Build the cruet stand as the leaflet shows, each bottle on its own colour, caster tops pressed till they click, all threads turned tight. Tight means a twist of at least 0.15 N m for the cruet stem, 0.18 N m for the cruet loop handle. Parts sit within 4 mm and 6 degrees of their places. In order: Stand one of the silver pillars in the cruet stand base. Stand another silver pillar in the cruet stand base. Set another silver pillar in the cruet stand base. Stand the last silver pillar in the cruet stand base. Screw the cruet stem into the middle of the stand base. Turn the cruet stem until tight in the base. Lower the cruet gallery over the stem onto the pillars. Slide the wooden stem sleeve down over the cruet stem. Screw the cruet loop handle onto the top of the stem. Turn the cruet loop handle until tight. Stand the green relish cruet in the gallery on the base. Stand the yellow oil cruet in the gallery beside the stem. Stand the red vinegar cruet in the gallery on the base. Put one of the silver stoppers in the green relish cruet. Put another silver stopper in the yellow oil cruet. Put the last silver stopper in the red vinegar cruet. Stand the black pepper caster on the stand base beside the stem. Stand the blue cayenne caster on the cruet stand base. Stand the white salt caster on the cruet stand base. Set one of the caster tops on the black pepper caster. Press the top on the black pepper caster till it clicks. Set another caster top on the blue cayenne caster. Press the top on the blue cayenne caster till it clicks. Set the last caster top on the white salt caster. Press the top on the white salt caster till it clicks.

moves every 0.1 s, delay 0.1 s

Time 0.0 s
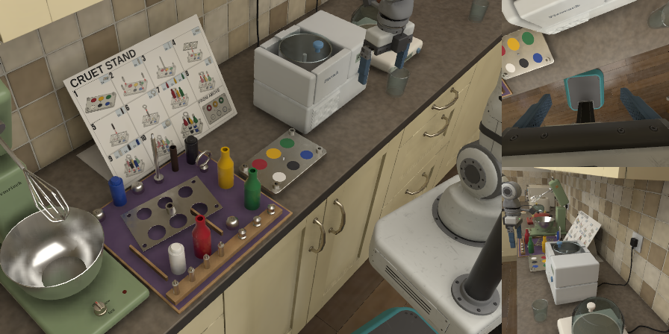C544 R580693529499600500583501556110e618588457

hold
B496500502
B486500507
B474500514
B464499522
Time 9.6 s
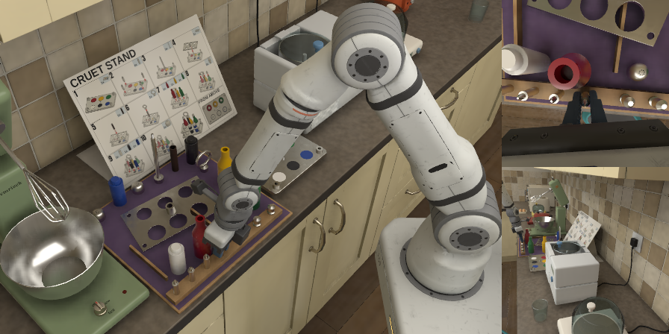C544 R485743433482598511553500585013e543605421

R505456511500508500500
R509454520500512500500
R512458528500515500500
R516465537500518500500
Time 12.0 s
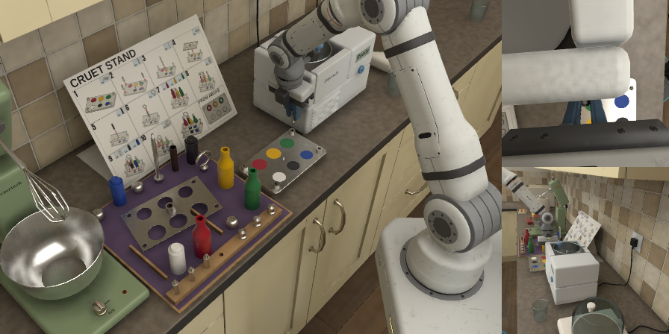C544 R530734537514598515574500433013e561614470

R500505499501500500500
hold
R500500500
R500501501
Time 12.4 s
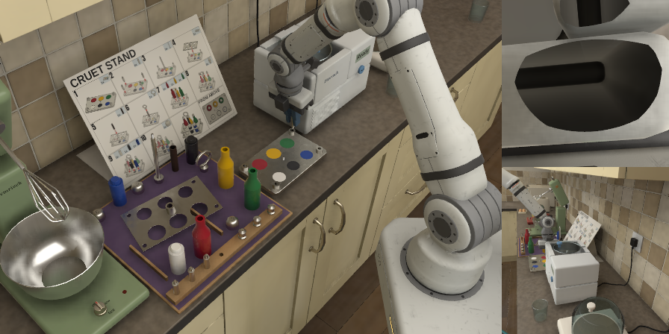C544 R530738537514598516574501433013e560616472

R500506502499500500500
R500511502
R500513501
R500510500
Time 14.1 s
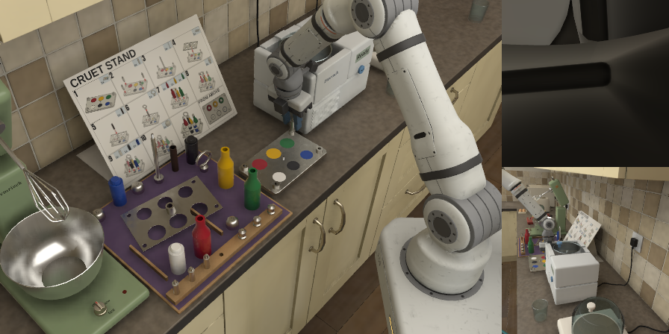C544 R530740538514598515574500433028e559617473

R488461473500496500500
R481472457500494500500
R475483446500492500500
R471488441499491500500
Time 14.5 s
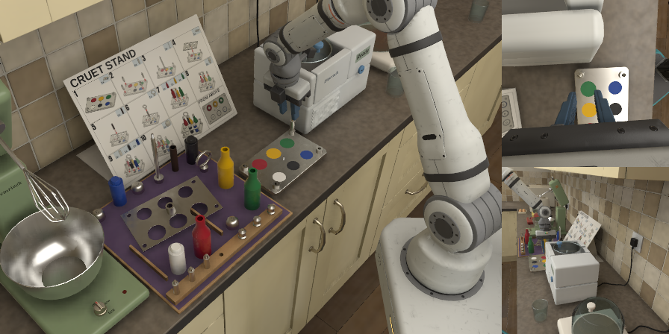C544 R525725527513598516577501436028e562607461

R471490439499490500500
R471490438499489500500
R470490437500488500500
R470491437500488500500
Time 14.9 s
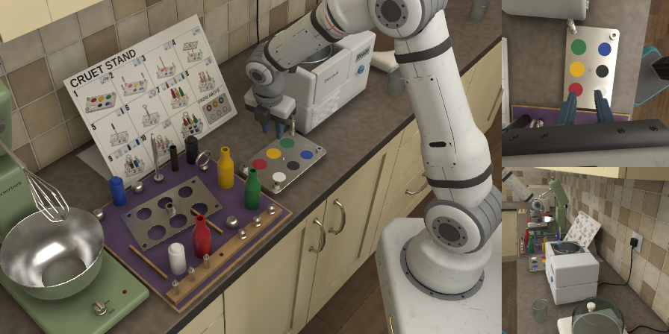C544 R514720501511598518585500448028e561601446

R470491438499487500500
R470490438499487500500
R470490438499487500500
R470490437499488500500
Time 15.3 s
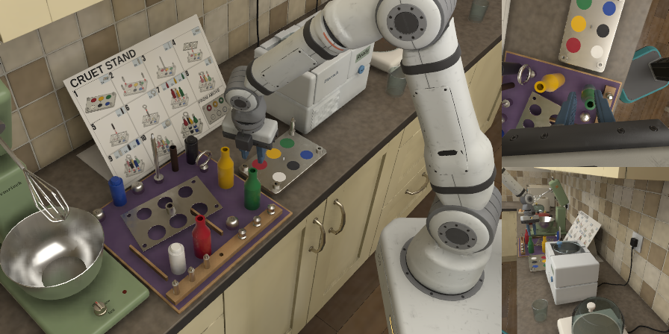C544 R502716475508598520593500465028e561597433

R470492438499488500500
R469495438499488501500
R470502441500490501500
R473510445500491500500
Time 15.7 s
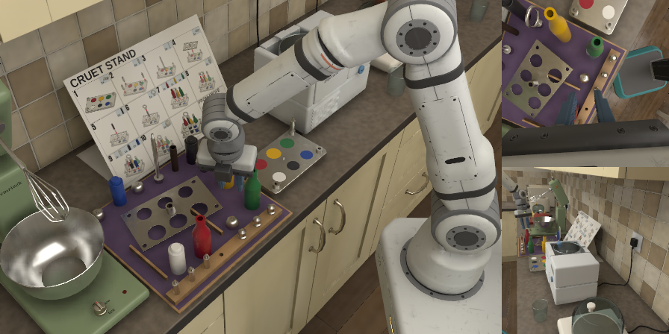C544 R490712449504598520598500481028e559596423

R477523453499492500500
R481535463499494500500
R488540476499495500500
R493536487
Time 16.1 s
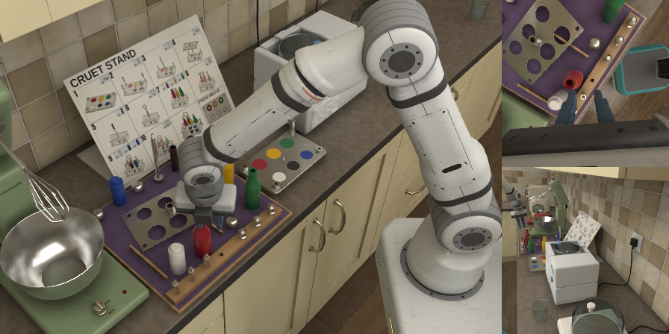C544 R480721429502598521600500493028e549601415

R498525495
R500511499
R500502500
hold
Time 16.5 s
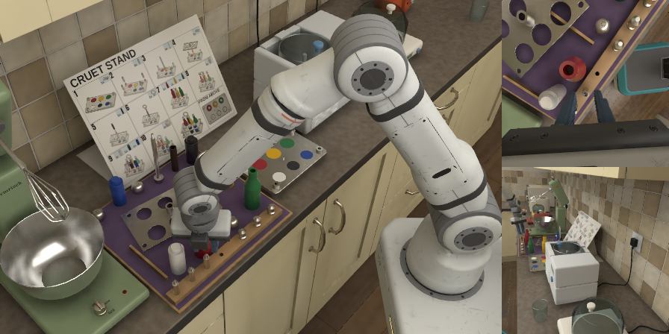C544 R479732425501598520600500495028e542606414

hold
R500509500500499500500
R500518499
R500524499
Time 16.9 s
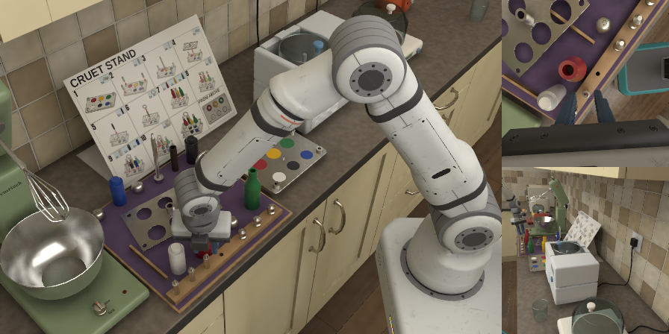C544 R479734425501598520600500496028e541606414

R500524500500500501500
R501521500
R501515500
R500508500
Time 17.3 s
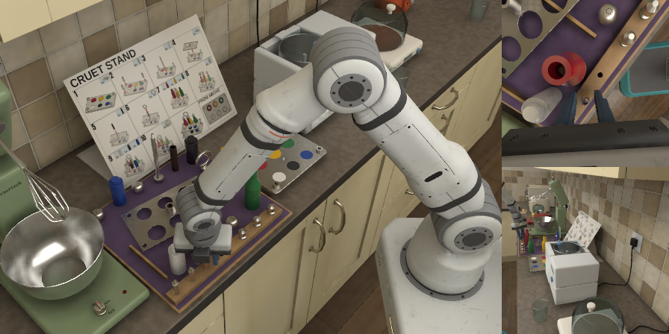C544 R479743425500598520600500496028e535611414

hold
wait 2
R500499500500500500481
hold
hold
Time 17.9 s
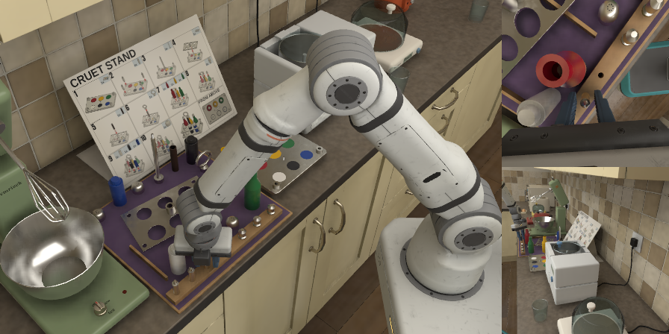C544 R479744425500598520600501496028e534612414

R500500500
hold
hold
R500494500
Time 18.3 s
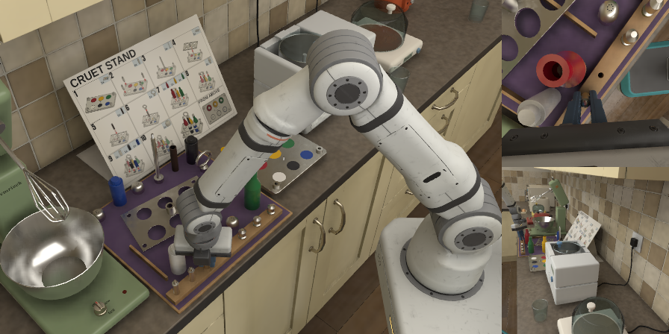C544 R479744425500598520600501496013e534612414

R500483500500500500496
R503469504500497500500
R508457510500493500500
R515455520500488500500
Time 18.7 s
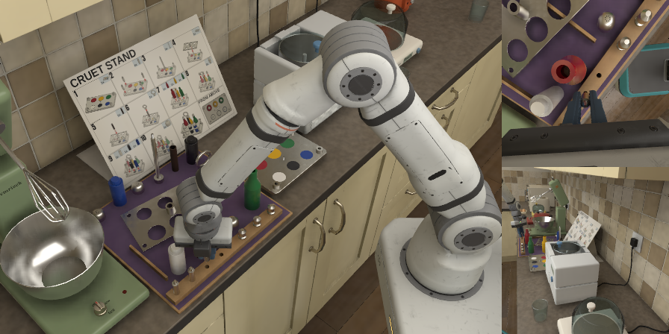C544 R479736426500598520600501499013e538608414

R522460529500485500500
R528470538500481499500
R534480545500478499500
R537489550500475499500
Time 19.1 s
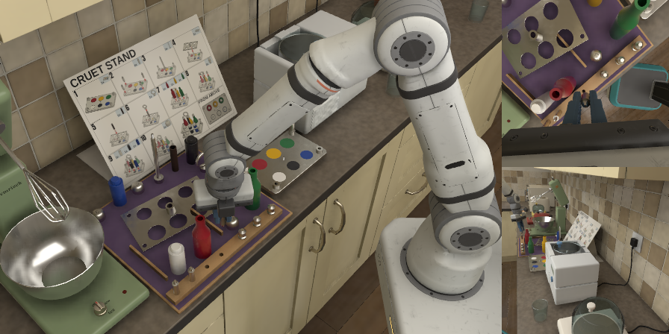C544 R489720440495598519597501523013e555598419

R539495552500472500500
R539499552500471500500
R538501551501471500500
R537501549501471499500
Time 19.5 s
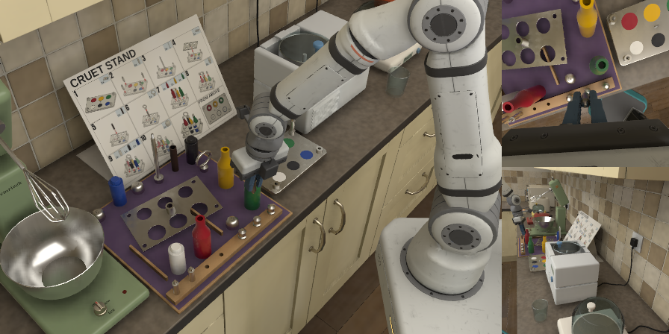C544 R505718462487598515581502559013e569593426

R536501548501471499500
R536502548500471499500
R536502548500472500500
R536502550500472500500
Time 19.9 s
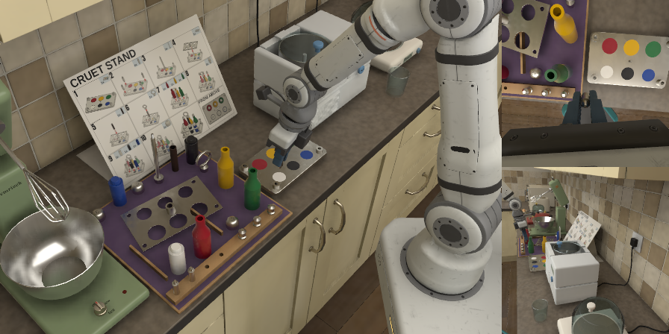C544 R520719482482598509550501587013e576592433

R538502552500472499500
R539505553500472499500
R538510551500475500500
R534518546500478500500
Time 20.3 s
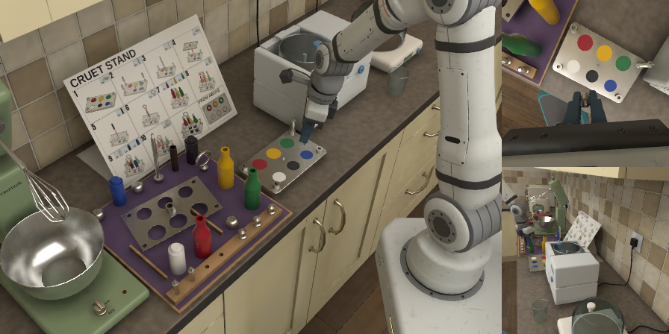C544 R536720504480598502513501599013e580594445

R527529538500482500500
R519536528501486499500
R511535517501491499500
R505526507
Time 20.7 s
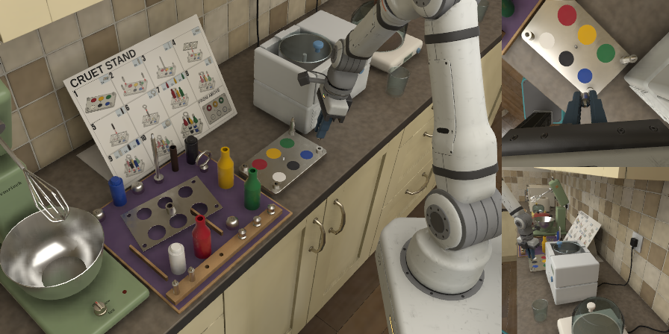C544 R546733518480598497489501599013e580602463

R501513501500499500500
hold
hold
hold
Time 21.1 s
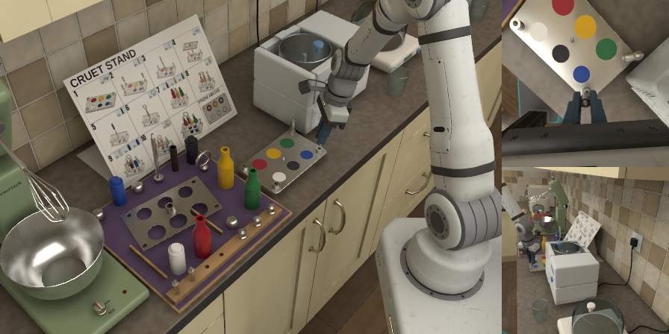C544 R547738519480598497487501599013e578606468

R500504501
R500508502500500501500
R500510502
R500510501
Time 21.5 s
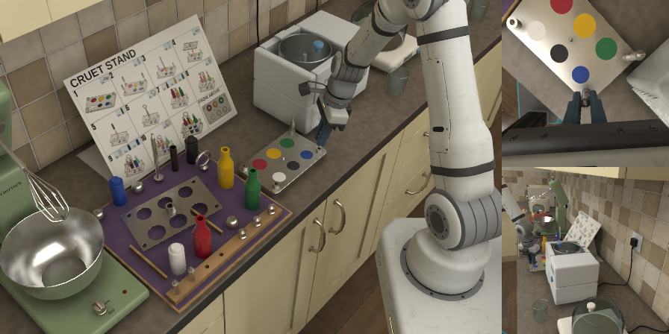C544 R547740519480598497487501599013e578607469

R500508500
R500506499
hold
R500501500
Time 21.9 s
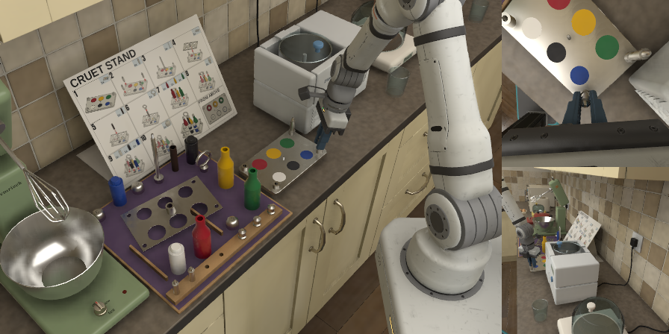C544 R547743520479598497487500599013e577608472

hold
hold
R500500500
hold
hold
hold
R500500500500500500515
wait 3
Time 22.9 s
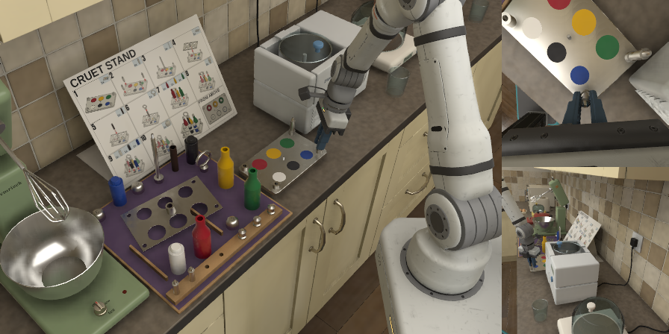C544 R547743519479598497487500599014e577608472

hold
hold
R500495500
R500484500
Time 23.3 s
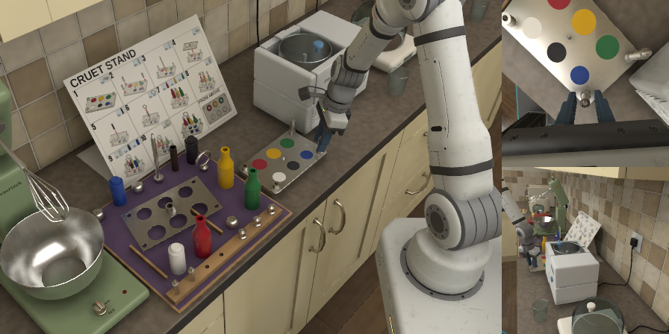C544 R547743519479598497487500599028e577608472

R497473496500501500500
R490466487501504499500
R481469474500508498500
R471478461500512498500
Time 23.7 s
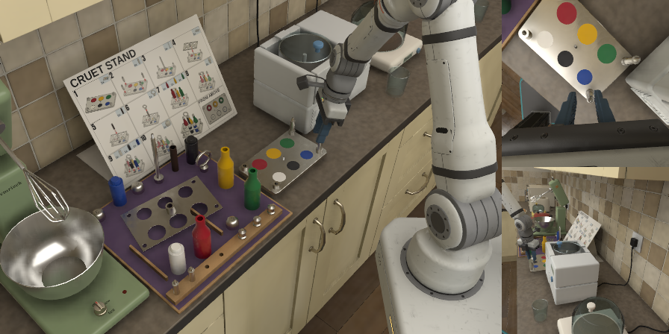C544 R544731516480598499491500600028e579603464

R464488452500516498500
R461492448500520498500
R460492446499522498500
R460492447499524497500
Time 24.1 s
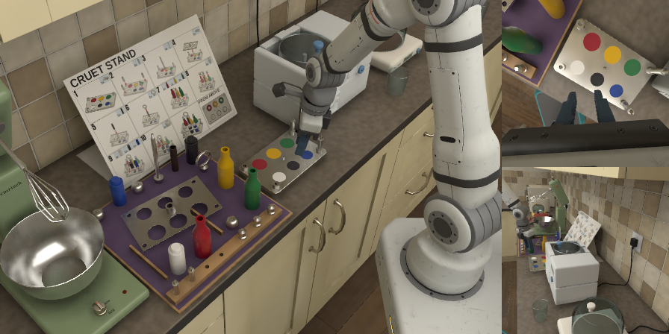C544 R529726496483599503516500599028e575597448

R460492447499526497500
R460493447498527497500
R460492446498528497500
R459492447498529498500
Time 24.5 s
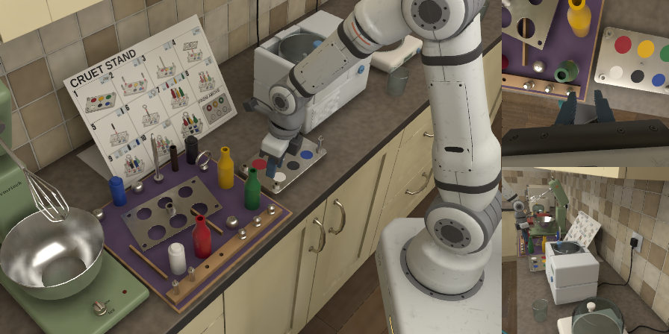C544 R513723473490599506550500586028e570594436

R458492447497529498500
R459493446497528498500
R458493446497527498500
R458493446496526499500
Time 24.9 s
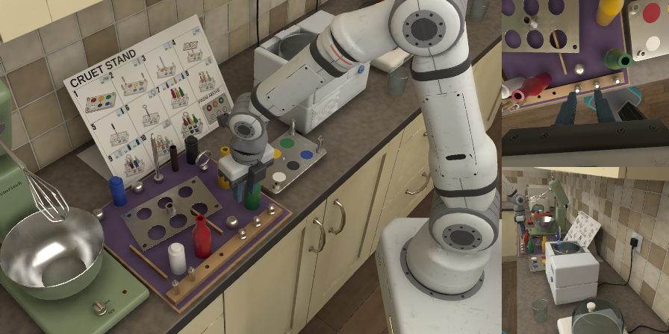C544 R496719450496600506580499559028e563595427

R459495447496525499500
R460500449497522499500
R463509452497519500500
R468522459497516500500
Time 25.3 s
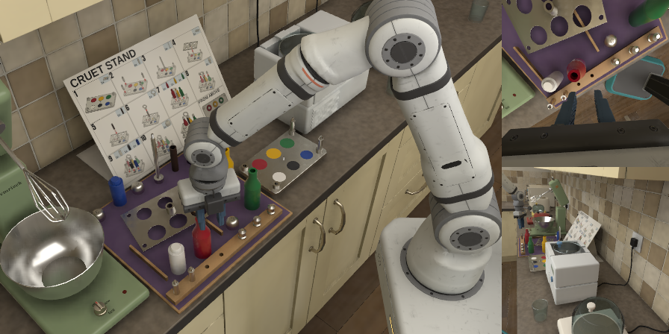C544 R480718428500600503596500529028e553599420

R477530470498513500500
R486532483498508500500
R494526493499504501500
R499514498
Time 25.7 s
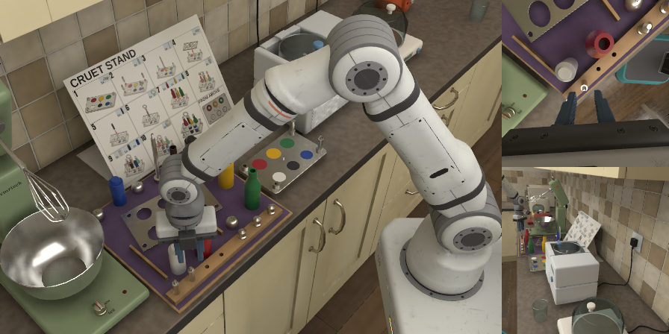C544 R471730417500600501599499514028e540607415

hold
R500500500
hold
hold
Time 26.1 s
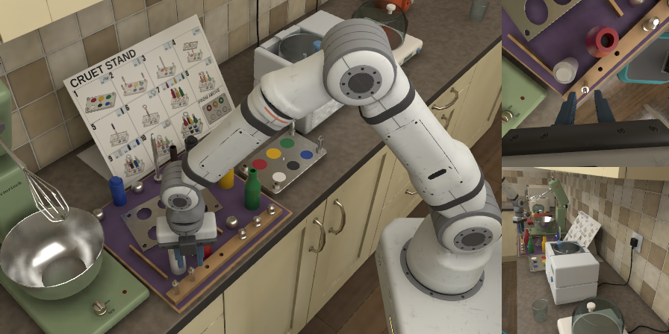C544 R471732416499600501599500513028e538608415

R500508500499500500500
R500517500
R500524501
R500525500
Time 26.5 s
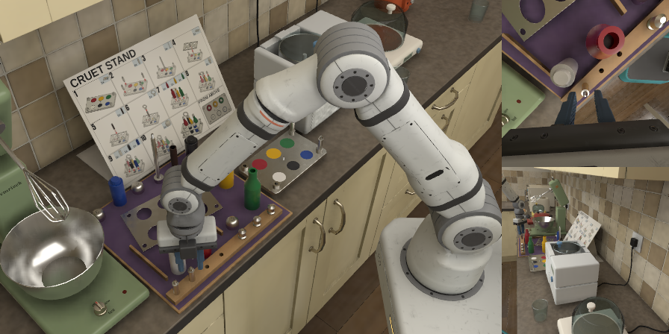C544 R471737416500600500599500513028e536610415

R500521500
R500515500
R500507500
R501502500
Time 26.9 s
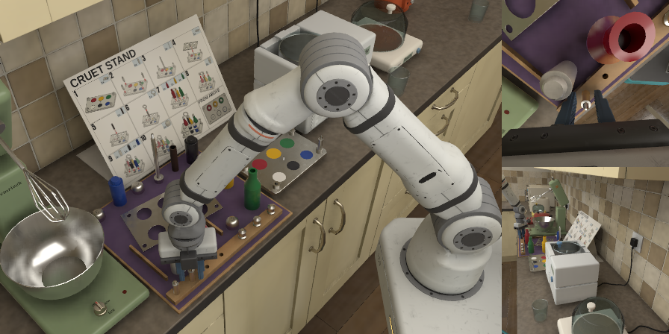C544 R471745417500600500599500513028e531614415

hold
hold
R500500500499500500481
hold
R500500500500500500500
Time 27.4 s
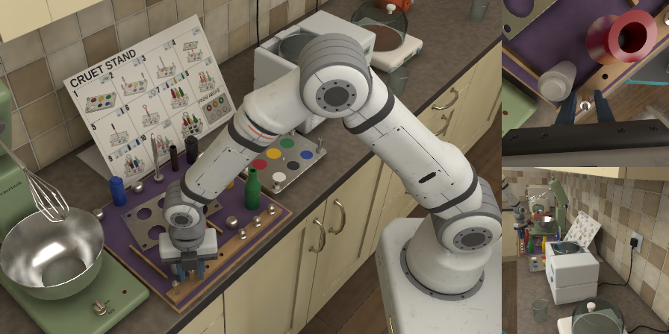C544 R471745416500600499599501513028e531614416

hold
hold
hold
R500498500
R500488500500500500495
